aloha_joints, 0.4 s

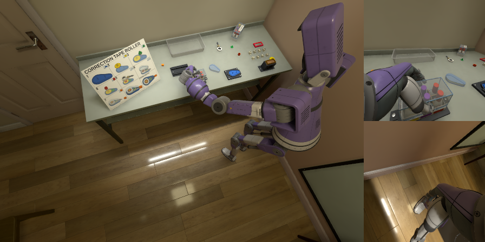R joints 12 20 -42 38 -130 23 -8, 76 -242 410, 48 19 -86, -87 -1 -49, 96, tips 15 -12 123, 21 106 124, 4 106 125, -13 107 122. L joints 75 24 -24 45 81 -72 -21, 628 165 883, -26 -55 -79, -91 42 0, 54, tips 15 -11 124, 21 -80 125, 4 -80 125, -13 -80 122. Torso joints 447. Base. Camera 142 814 1917, 25 -28 -93, -66 -75 5
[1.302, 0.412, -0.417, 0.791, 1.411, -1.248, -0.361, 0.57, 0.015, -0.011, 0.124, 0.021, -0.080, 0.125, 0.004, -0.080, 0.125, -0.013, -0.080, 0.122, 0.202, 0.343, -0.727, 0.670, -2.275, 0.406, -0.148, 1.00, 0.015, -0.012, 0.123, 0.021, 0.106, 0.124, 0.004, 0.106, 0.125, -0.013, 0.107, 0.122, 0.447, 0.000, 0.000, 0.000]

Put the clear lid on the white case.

[1.302, 0.405, -0.416, 0.768, 1.412, -1.242, -0.381, 0.42, 0.015, -0.026, 0.122, 0.021, -0.071, 0.124, 0.004, -0.075, 0.124, -0.013, -0.078, 0.122, 0.202, 0.343, -0.728, 0.670, -2.275, 0.406, -0.148, 1.00, 0.015, -0.012, 0.123, 0.021, 0.106, 0.124, 0.004, 0.106, 0.125, -0.013, 0.107, 0.122, 0.447, 0.000, 0.000, 0.000]
